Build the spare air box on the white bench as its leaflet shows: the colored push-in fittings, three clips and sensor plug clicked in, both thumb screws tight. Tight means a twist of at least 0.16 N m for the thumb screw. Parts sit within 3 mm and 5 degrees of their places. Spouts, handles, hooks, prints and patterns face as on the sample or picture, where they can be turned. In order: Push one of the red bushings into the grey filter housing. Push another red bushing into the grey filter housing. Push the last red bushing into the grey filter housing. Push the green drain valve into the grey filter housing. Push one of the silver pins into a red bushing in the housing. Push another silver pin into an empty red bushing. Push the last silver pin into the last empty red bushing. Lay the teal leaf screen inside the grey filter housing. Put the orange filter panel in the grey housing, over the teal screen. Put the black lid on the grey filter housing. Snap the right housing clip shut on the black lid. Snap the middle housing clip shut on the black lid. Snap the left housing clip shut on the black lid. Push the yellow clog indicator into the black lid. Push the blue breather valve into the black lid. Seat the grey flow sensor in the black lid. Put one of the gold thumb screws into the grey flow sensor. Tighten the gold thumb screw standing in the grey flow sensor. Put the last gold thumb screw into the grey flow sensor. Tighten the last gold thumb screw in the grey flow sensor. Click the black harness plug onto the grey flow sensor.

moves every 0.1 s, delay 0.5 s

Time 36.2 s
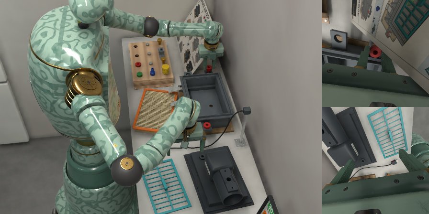C546 R514805479500600500401500488110e468754423 L550831625500600500599500513028e480783642

hold
L499505500
L499511500
L499515500
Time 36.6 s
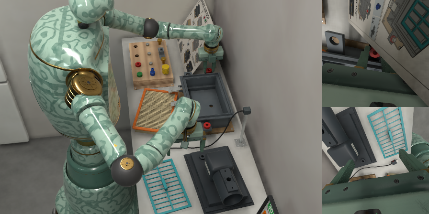C546 R514805479500600500401500488110e468754423 L550834625500600500599500513028e479784641

L499520500
L499520501
L499519501
L499514501
L499508501
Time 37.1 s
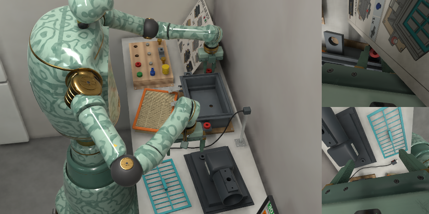C546 R513805479500600500401500488110e468754423 L550835625501600500599499513029e479784641

L499502501
L499497501
L499496500
hold
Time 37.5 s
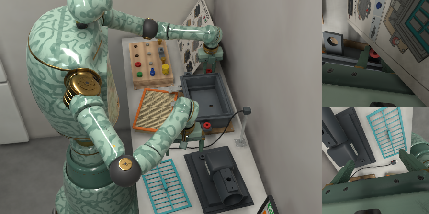C546 R513805479500600500401500488110e468754423 L550835625501600500599499513029e479784640

hold
hold
L499496500500500501512
hold
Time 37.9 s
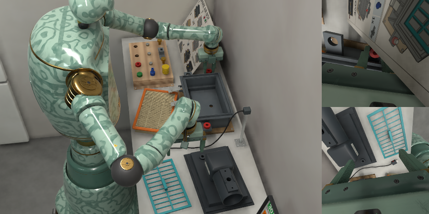C546 R514805479500600500401500488110e468754423 L550835625501600500599499513029e479785641

hold
hold
hold
hold
hold
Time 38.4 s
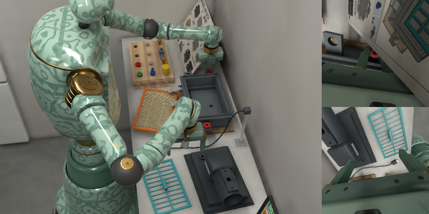C546 R514805479500600500401500488110e468754423 L550834625501600500599499513040e479784641

hold
L500495500
L499488500
L495481501
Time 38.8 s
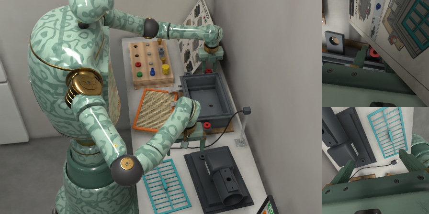C546 R514805479500600500401500488110e468754423 L550834625500600500599500513041e479784641

L488478500500500500505
L474484499
L460494499
L450501499
L446503498e463510530
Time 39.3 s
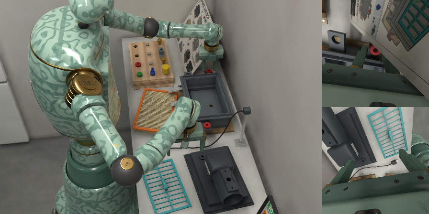C546 R514805479500600500401500488110e468754423 L549830625500600500599500513041e479783642

L445503499e462506529
L446503501e462501529
L447504505e461497528
L447504509e459495527
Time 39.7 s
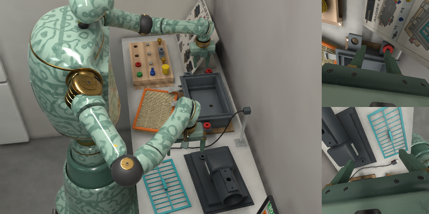C546 R514805479500600500401500488110e468754423 L535826625501600501599499513046e469786653

L449503513
L449504516
L451504521
L452504525
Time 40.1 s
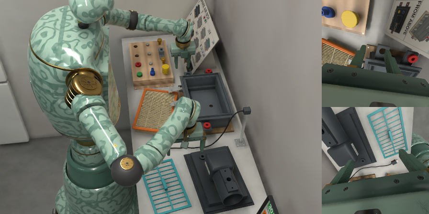C546 R514805479500600500401500488110e468754423 L510828626501600501599499513046e453787665

L454503528e452460525
L456503529e459442525
L461503526e483416523
L467503522e508398516
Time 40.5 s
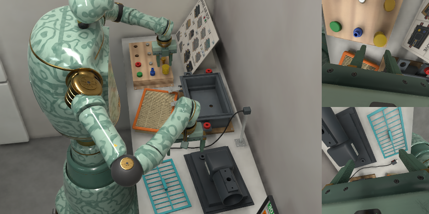C546 R514805479500600500401500488110e468754423 L492829632501600500599499513046e435781677

L472505519e520412504
L477511516
L484516511
L491517506
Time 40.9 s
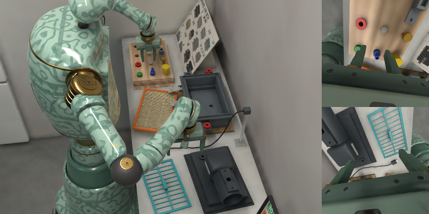C546 R514805479500600500401500488110e468754423 L474831644500600500599500513046e420756687

L497514501
hold
L500502500
hold
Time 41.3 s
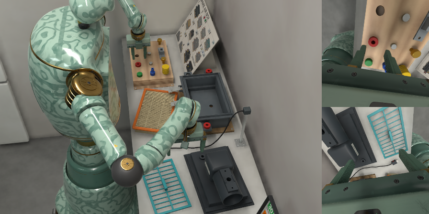C546 R514805479500600500401500488110e468754423 L464835650500600500599500513046e425733688

hold
L500502499
L500506499
L500511499
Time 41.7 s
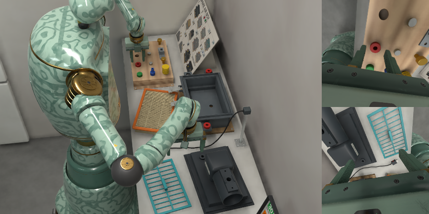C546 R514805479500600500401500488110e468754423 L464839651500600500599500513046e424737689

L500513499500500499500
L500512499
L500508499
L500504499
hold
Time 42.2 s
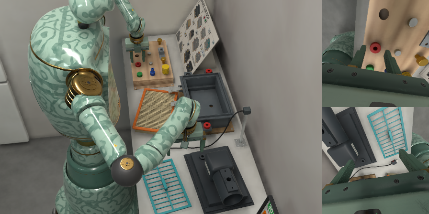C546 R514805479500600500401500488110e468754423 L464841651500600500599500513046e422741689

hold
L499499500500501500460
L500499500500501500460
L500500500500500500463
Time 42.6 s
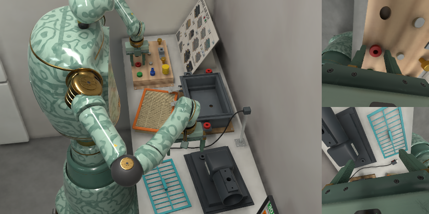C546 R514805479500600500401500488110e468754423 L464845650500600500599500513046e420747689

hold
hold
hold
L499495500
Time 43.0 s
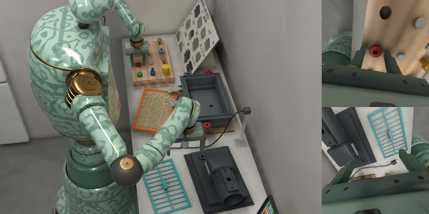C546 R514805479500600500401500488110e468754423 L464845650500600500599500512029e421747689

L500489500
L502480499
L506473497
L516472493
L527475488
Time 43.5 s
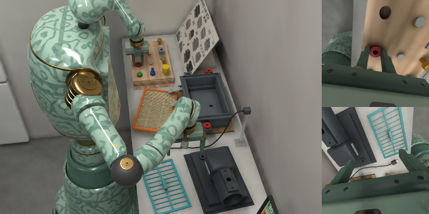C546 R514805479500600500401500488110e468754423 L464845650500600500599500513028e421746689

L535478485500499500500e485573495
L539481483e499588486
L544484480e524575480
L550485477500501500500e545555478
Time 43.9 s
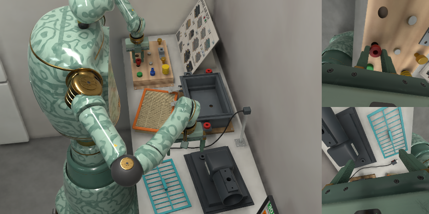C546 R514805479500600500401500488110e468754423 L466836650501600501599499513028e424738689

L551488476
L551491477
L551495477
L552498477
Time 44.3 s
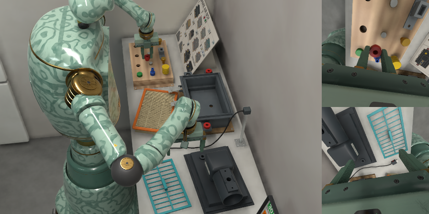C546 R513805479500600500401500488110e468754423 L480827643500600500599500514028e424767684

L551501477e546516466
L550503477
L538509482
L520514491
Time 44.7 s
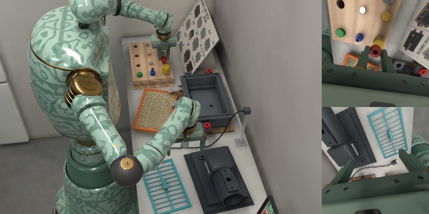C546 R514805479500600500401500488110e468754423 L501823633499600500599501513028e446780674

L507512498
L501506501500500499500
hold
L499500500
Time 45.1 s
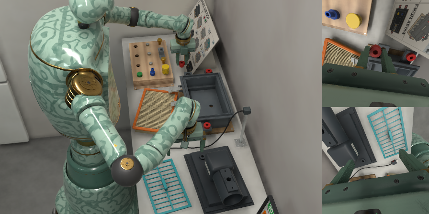C546 R514805479500600500401500488110e468754423 L522824623499600500599501513028e464785660

hold
L499501500
L500504500
L500508499
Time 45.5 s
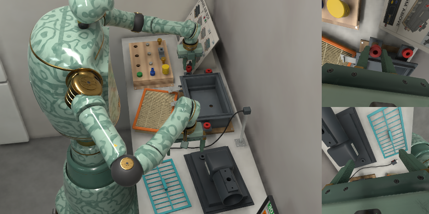C546 R514805479500600500401500488110e468754423 L526828622500600500599500513028e464787658

L499510499
L499511500
L499511500
L500508500
L500506500
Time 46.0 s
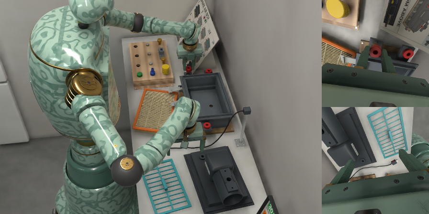C546 R514805479500600500401500488110e468754423 L526829622500600500599500513028e464788657

hold
hold
hold
hold
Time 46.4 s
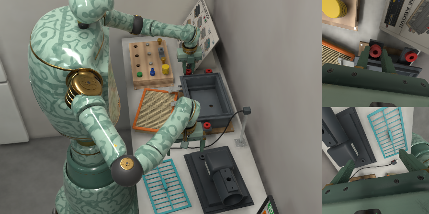C546 R514805479500600500401500488110e468754423 L525833622500600500599500513028e462790656

L499505500
L499511500e496508494
L499515500
L499520500
L499520500
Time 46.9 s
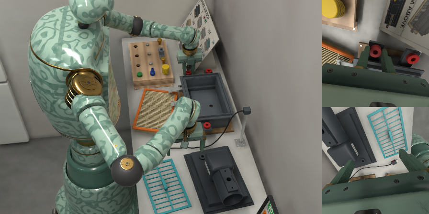C546 R514805479500600500401500488110e468754423 L526834622500600500599500513028e462791656

hold
L499513500
L499506500
L499500500
